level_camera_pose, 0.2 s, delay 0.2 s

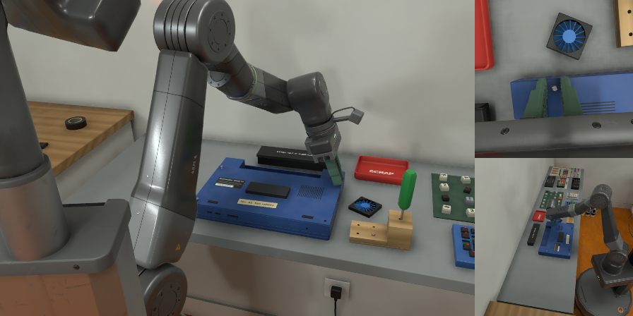R 209 559 921, 31 94 -11, -33 0 -94, 17. Base. Camera 1438, -3 47 88, 100 5 0
R552640480531594489467500406017 B500500500

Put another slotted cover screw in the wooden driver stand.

R552640480531594489467500406007
